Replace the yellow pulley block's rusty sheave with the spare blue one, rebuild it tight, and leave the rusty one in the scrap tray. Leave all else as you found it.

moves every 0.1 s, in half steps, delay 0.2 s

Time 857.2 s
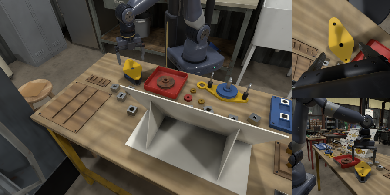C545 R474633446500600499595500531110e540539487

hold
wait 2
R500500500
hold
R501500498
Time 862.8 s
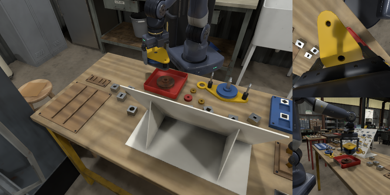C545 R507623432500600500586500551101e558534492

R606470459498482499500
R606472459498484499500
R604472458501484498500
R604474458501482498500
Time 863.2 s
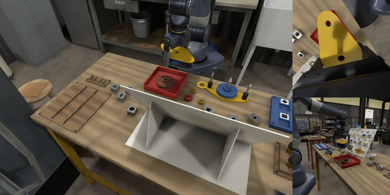C545 R530619423499600500579501562101e564533496

R607476457498482499500
R608478456498482499500
R605482456498484499500
R605488456498484499500
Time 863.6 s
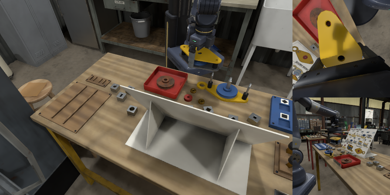C545 R553616414499600500570500571101e566533495

R604492458500484500500
R593502463501484498500
R576514468499486497500
R549524480498490499500
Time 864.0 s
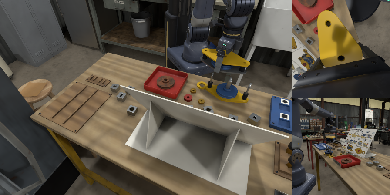C545 R575616405499600500561500579101e569534488

R523528491500494500500
R506524499
R500514500
R500502500
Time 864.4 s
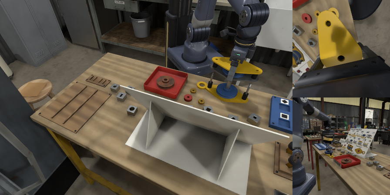C545 R584624401500600500556500583101e572536481

hold
hold
hold
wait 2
R496486502
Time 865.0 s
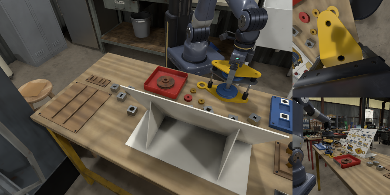C545 R584626401500600500556500583101e572536479

hold
R496486502
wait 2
R501490503
R501494503498498499500
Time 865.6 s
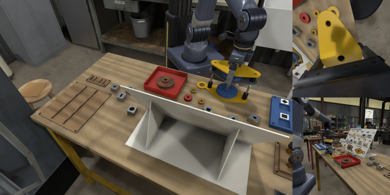C545 R584626401500600500556500583101e572536479

R499496502
R499498502
R499498502
R499498502
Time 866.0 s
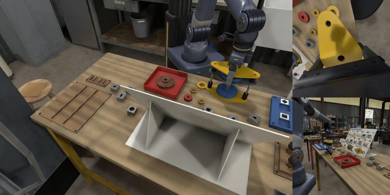C545 R584628401500600500555500584101e572536479

R499498502
R499498502
hold
hold
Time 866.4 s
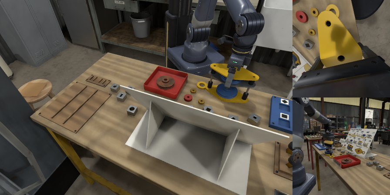C545 R584631401500600500555500583101e572537478

hold
R499496502
R499508502
R499516502
R499516502
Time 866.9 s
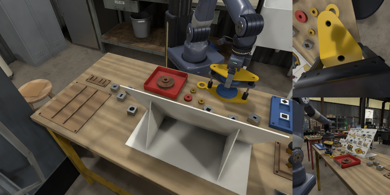C545 R584632401500600500555500583101e573537477

R501518503
R501516503
R499512502
R499506502
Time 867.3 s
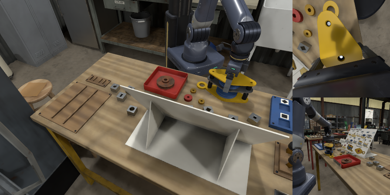C545 R584639401500600500555500583101e573538474

R499498502
hold
hold
R499502502500500500514
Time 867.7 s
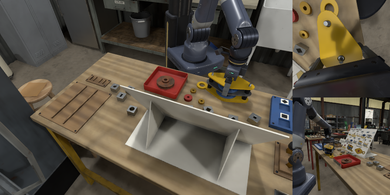C545 R584643401500600500555500583101e573539472

hold
hold
hold
R499490504
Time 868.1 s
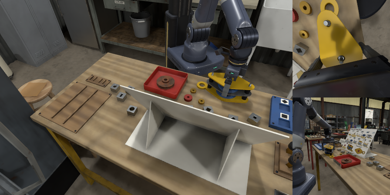C545 R584643401500600500555500583110e573539472

R501470503
R499448502
R499428502
R499432502
R499448502
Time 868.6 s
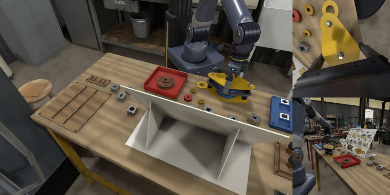C545 R584637401500600500555500583110e573538475

R499470502
hold
R500498500
hold
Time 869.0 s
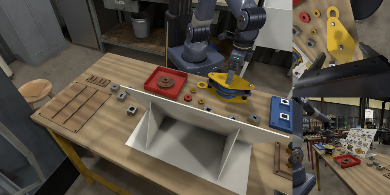C545 R584626401500600500555500584110e572536480

hold
hold
R475496491500508500460
R447492479500516500460
R412486466500524500460
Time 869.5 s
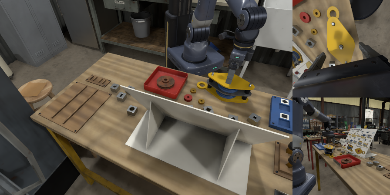C545 R584626401500600500555500584110e572536479

R390486457500530500460
R393504459500532500460
R410528465499532502464
R440564478499530502500
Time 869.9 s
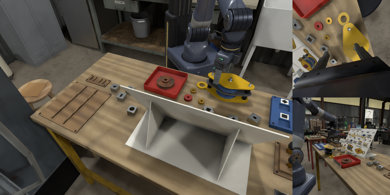C545 R567623394501600500568500573080e568538475

R468588486499526502500
R489576495500516500500
R497550501
R501524503499502502500
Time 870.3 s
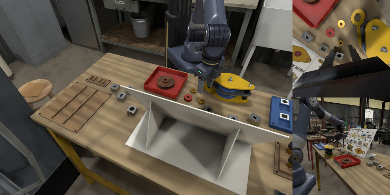C545 R553636389500600500583500556044e563542465

hold
hold
hold
hold
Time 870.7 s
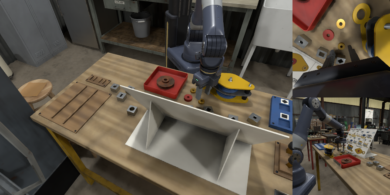C545 R553643389500600500584500554044e563543463

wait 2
R500512500
R500526500
R500536500
R499538502
R500532500
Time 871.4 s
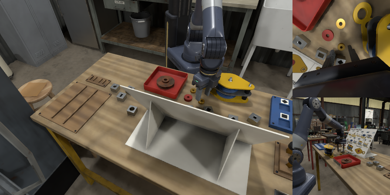C545 R553646389500600500584500554044e563544461

R500520500
hold
hold
hold
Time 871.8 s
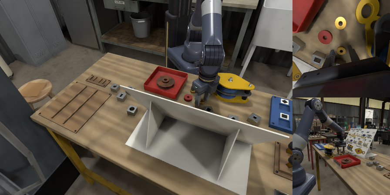C545 R553652389500600500584500554044e562546458

R499500502500500500460
R499500502500500500460
R499498502500500500460
R502498501500500500467
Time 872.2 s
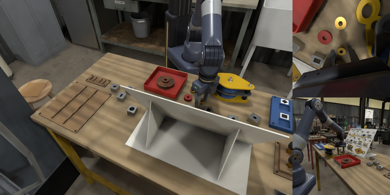C545 R553652389500600500584500554037e562546458

hold
hold
R499484502
R499458502
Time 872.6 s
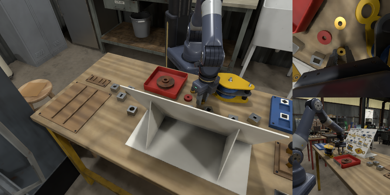C545 R553652389500600500584500554026e562546458

R499440502
R499440502
R499456502
R499478502
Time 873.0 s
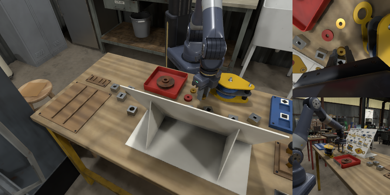C545 R553643389500600500584500554026e563543462

hold
hold
hold
hold
R502500501
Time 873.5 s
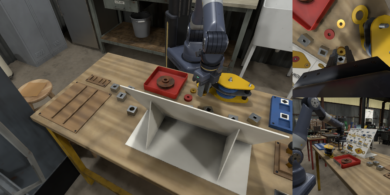C545 R553639389500600500584500554026e563542464

hold
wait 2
R502482501500478500500
R509462501500454500500
R525444502500428500500
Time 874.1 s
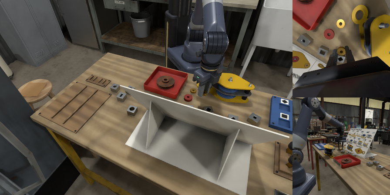C545 R553639389500600500583500555026e563542464

R541434503500406500500
R555436503500394500500
R567444503502390501500
R572452504502392501500
